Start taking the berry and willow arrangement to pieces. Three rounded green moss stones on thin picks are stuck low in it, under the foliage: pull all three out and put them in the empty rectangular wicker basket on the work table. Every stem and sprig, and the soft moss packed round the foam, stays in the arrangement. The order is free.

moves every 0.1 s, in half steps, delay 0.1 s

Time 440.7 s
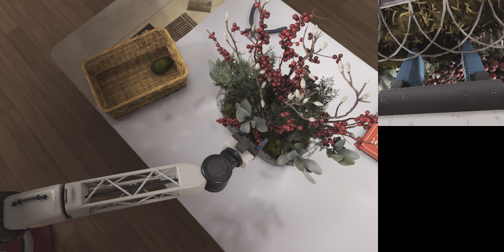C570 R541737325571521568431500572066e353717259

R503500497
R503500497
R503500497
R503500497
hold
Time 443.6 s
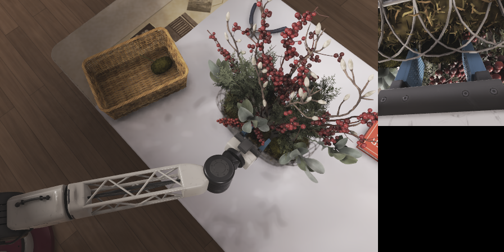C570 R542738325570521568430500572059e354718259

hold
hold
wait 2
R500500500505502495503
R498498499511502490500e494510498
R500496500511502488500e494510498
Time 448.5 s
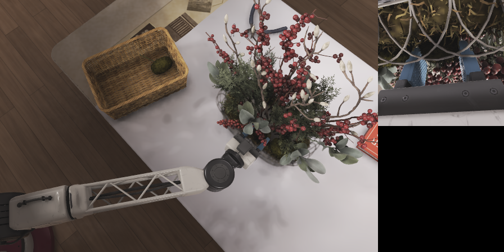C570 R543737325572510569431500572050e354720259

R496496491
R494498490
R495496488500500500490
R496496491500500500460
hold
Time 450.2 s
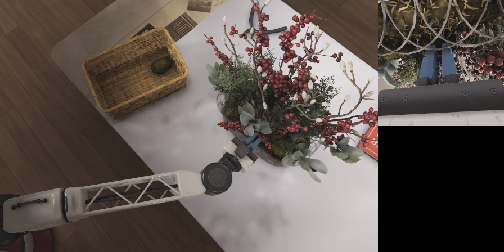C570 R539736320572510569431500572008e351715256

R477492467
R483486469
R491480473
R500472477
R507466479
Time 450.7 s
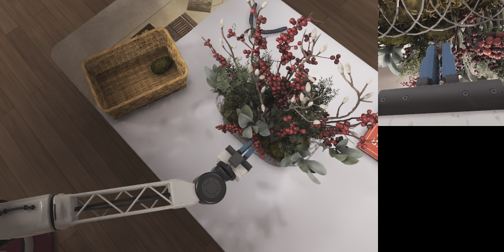C570 R536733314572510569431500572008e347708253

R511462480
R510464484
R506476491
hold
hold
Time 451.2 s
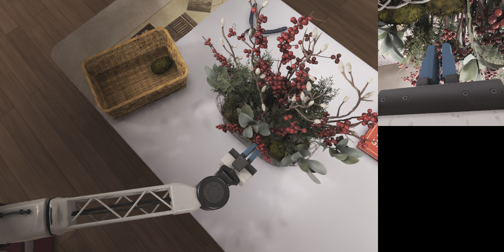C570 R538725310572510569431500572008e348706251

hold
hold
hold
R500498500
hold
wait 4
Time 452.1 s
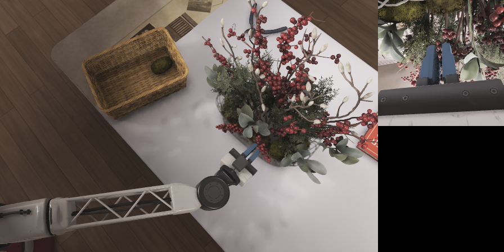C570 R538725310572510569431500572008e348706251

R499500502498500499500
R498502506496502501500
R499502510493504502500
R499504512493504502500
R499506510493504502500
R499506510493504502500
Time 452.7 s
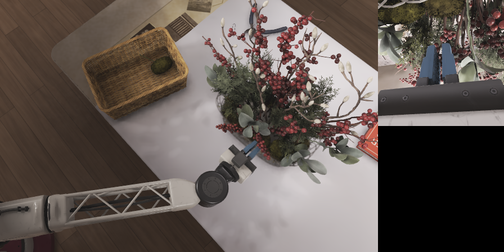C570 R538726313573515566433503574008e348704253

R499502510493504504500
R499504510493504504500
R499506510493504502500
R501506513493504502500
R501502513493504502500
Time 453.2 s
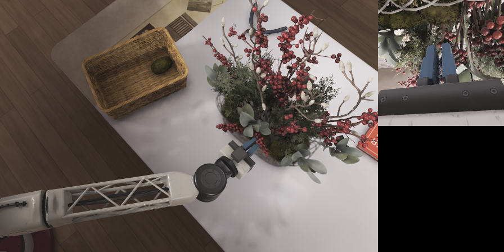C570 R538727315575521563435505576008e347701255

R499502510495502503500
R500504508495502503500
R501502504
hold
R500504500
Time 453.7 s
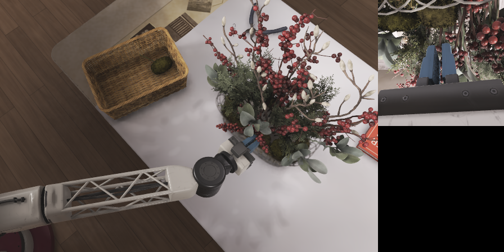C570 R538727317576524561436507577008e347699256

R500502500
hold
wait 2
R502502501
hold
hold
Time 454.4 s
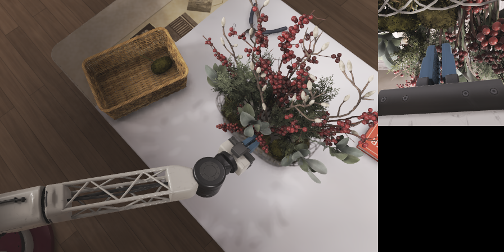C570 R538727317575524561436507576008e347699256

hold
R501498502498502501500
R503496505495502505500
R502494507493502504500
R502492507493504504500
R502490507493504504500
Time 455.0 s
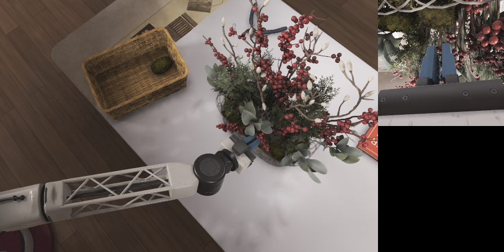C570 R538727318576529559437508577008e348697258

R502490507492502506500
R502492507492502506500
R502494509493504504500
R502492509493504504500
R502494509495502505500
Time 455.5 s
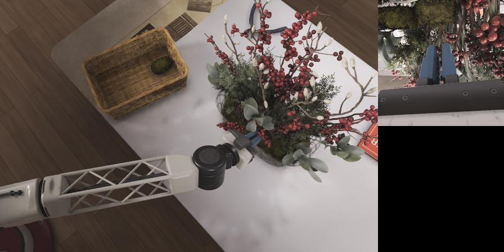C570 R539725320576536554439511578008e349694260

R502498509495502505500
R502504507
R502508507
R503514505
R500500500
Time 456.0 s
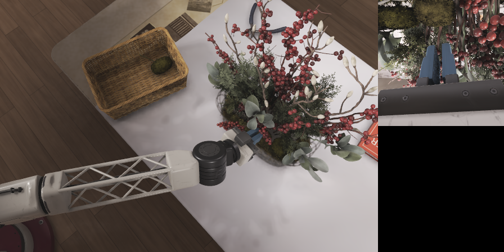C570 R539725321576539553439512579008e349694261

hold
hold
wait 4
R501502502
R501506504
R501508504
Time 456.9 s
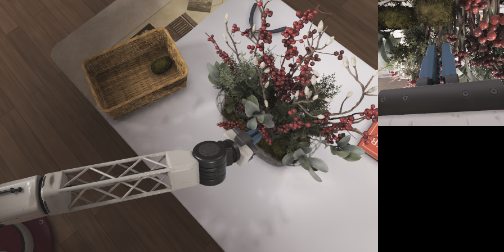C570 R539725321575539553439511579008e349694261

R501508504
R502510507
R502514507
R502516507
R504516509
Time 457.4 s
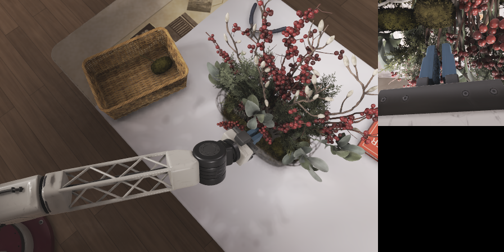C570 R539726322576538553440511579008e349695261

R504514509
R502514509
R502512507
R502510507
R503510505
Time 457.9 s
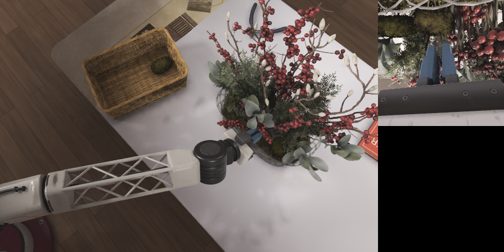C570 R540728323576539553439511579008e350696261

hold
hold
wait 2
R501506502
R501510502
R501512502
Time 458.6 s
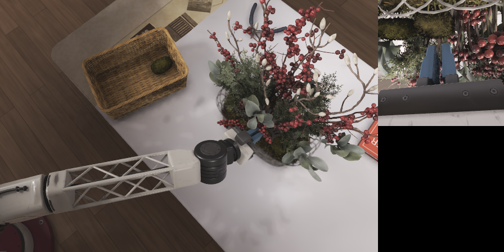C570 R540729323575539553439511579008e350697262

R501512502
R501512504
R501516504
R503518505
R503516503
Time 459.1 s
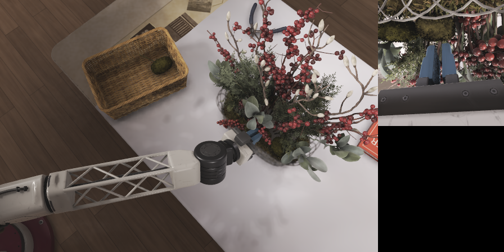C570 R540731323576538553439511579008e350697262

R501510502
hold
hold
R500500500500500500500
hold
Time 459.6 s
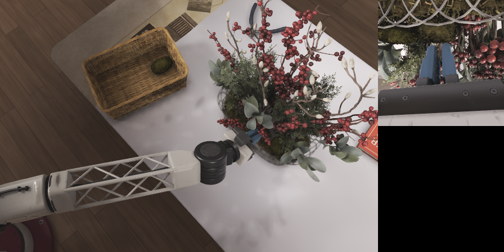C570 R540731323576538553439511579008e350697262

hold
hold
R500500500
hold
hold
hold
R500500500500500500512
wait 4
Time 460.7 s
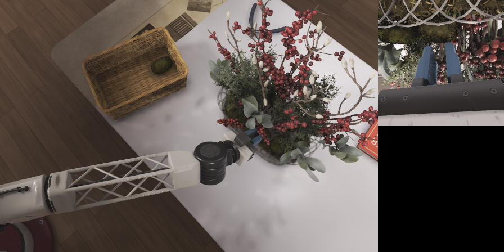C570 R540731323576538553439511579020e350697261

hold
R497502497
R492504492
R488502489
R489498487
R488496484
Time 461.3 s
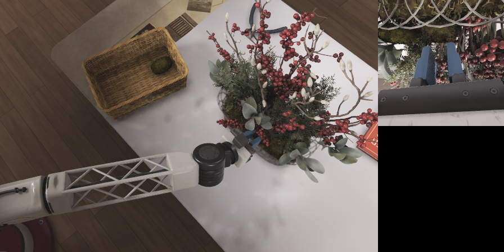C570 R538731321576538553439511579020e348694260

R488498484
R488496484
R489498487
R494496492
hold
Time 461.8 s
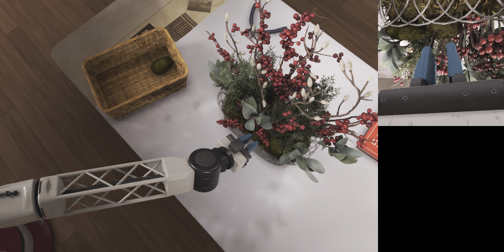C570 R535731317576538553439511579020e345690258

hold
hold
hold
R502510499512494495538
R504518499523488490500
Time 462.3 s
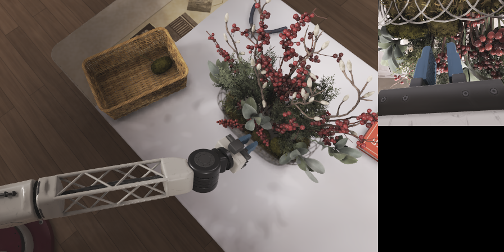C570 R535731317575536555438510578020e346692258

R505522497528486487500
R506512500529486485500
R508514500524488488500
R511514507520488489500
R515506512515488491500
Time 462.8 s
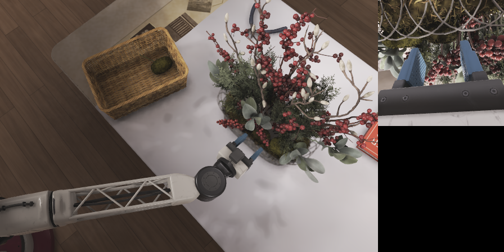C570 R537735318571514569430501572058e349710255

R519508513510490492500
R519504515508490494500e528544503
R517506515506490493500e526536505
R512504509
hold
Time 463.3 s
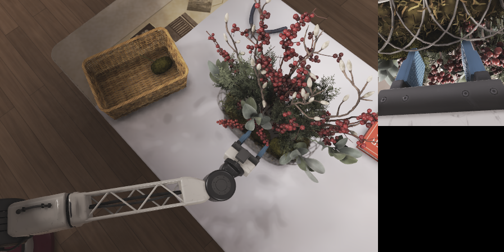C570 R541737321566506575425500566058e355721255

hold
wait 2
R501500502
R503500505
R506500508
R508500508
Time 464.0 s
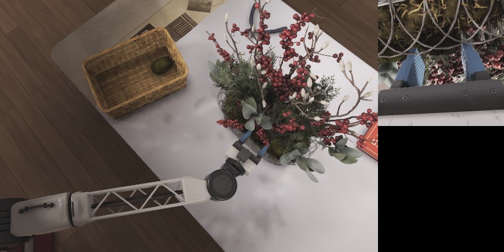C570 R542737322566506575425500566058e356722256

R506500508
R506500508
R500500500
hold
hold
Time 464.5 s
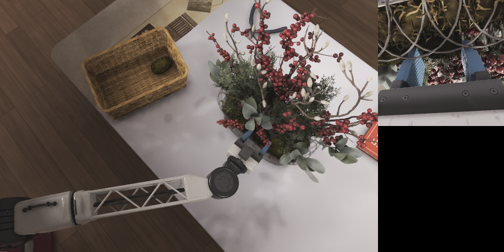C570 R543737323566506575425500566058e356723256

R500500500
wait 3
R500498500499500502500
R500496500495500505500
R501496502494500507500
R505498505
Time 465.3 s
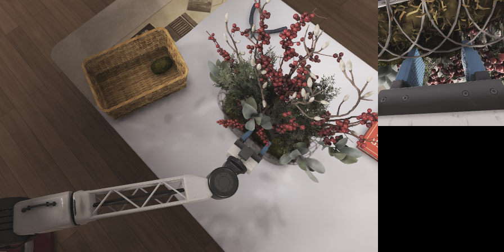C570 R543736323565509575425500566058e357721256

R506504508
R506500508
R504500507
R504500507
R506500508
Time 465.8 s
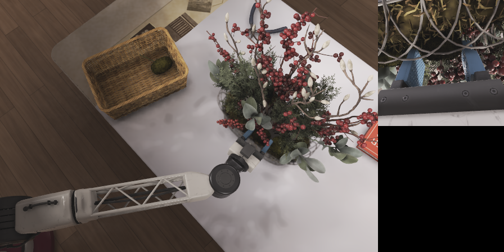C570 R544737324566510575425499566058e358724258

R506502508
R506502508
R506500508
R507500506
R507502506
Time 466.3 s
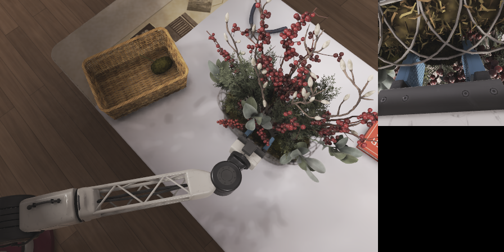C570 R546737326566510575425499566058e360727259

R505498505
hold
hold
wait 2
R502500501500500500460
R502500501500500500460
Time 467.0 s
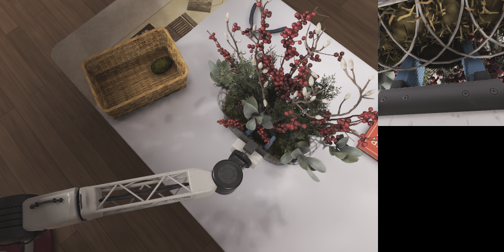C570 R546737327565510575425499566058e360728259

R500500500500500500460
R500500500500500500490
R500500500500500500490
R500500500500500500490
hold
hold
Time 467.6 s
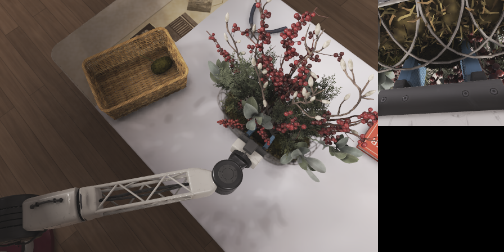C570 R546737327565510575425500566052e360728259

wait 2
R499500498
R494500492
R492498490
R492496490
R490500489
R490500489
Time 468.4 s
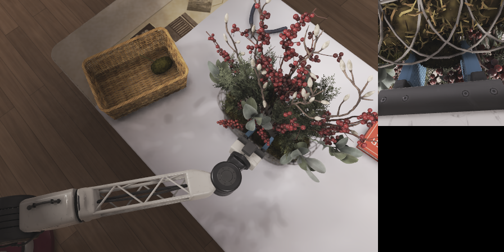C570 R545737325566510575425500566052e358725258

R494498492
hold
hold
hold
R496496493500500500500
R492492490502500499500
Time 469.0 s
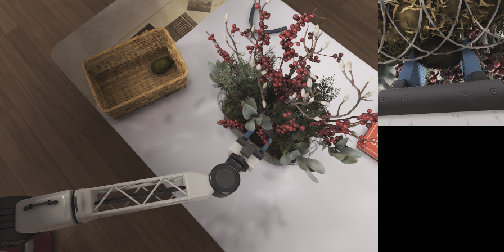C570 R544736324566510575425500566052e358723257

R493488488503500497500
R492490490503500497500
R493488488505500497500
R491488487505500497500
R490488489503500495500
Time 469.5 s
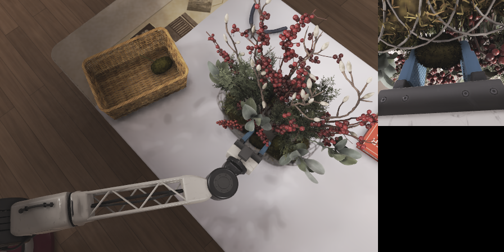C570 R542733321566505575425499566052e355720255

R490486489503500495500
R489484487505500497500
R489486485505500497500
R489486485505498495500
R489486485505498495500
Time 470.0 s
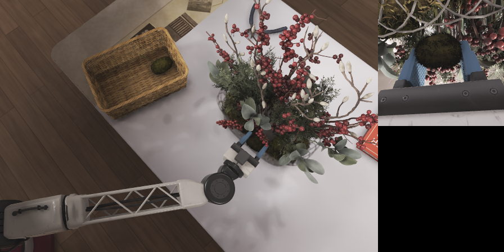C570 R539729317566499575425500566052e353718253

R492492490
R497498497
hold
hold
R492488492
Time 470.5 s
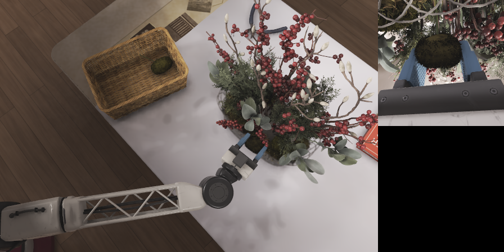C570 R538729317566498575425500566052e352718253

R484478483
R479468478
R478474480
R478468480
R476468479
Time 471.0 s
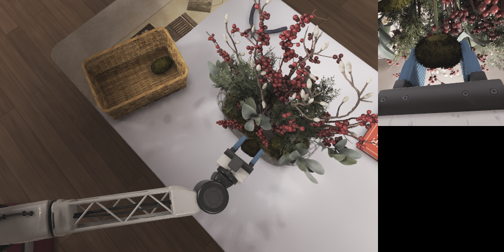C570 R533721311566498575425500566052e346708250

R473466476
R470460472e471444484
R469456469e469442484
R471460470e471448484
R482476481
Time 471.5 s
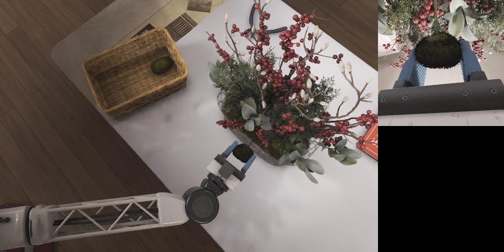C570 R525712305566498575425500566052e339695246

hold
hold
R500498500
hold
hold
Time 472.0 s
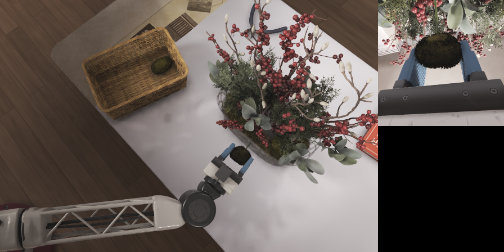C570 R525710304566498575425500566052e338693245

R476492498489504510500
R452486496478506519500
R438476498473508524500
R438492507472510528500
R439488521472510528500
